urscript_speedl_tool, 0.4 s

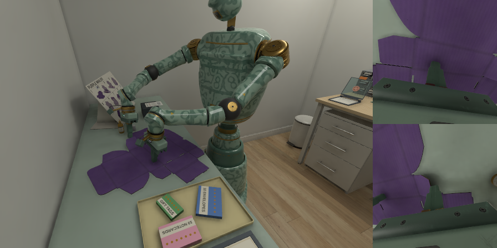R -297 471 779, 0 96 -28, -64 21 74, 0. L -148 498 620, -14 99 5, -65 -13 75, 0. Base. Camera 1314, 0 46 89, 100 1 0

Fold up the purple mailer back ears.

speedl(in_tool([-0.002, -0.085, 0.012, 0.34, 0.01, 0.07]), a=5) # right
rq_move(255) # right
speedl(in_tool([0.000, 0.000, 0.000, 0.00, 0.00, 0.00]), a=5) # left
rq_move(255) # left
set_base([0.000, 0.000, 0.000])
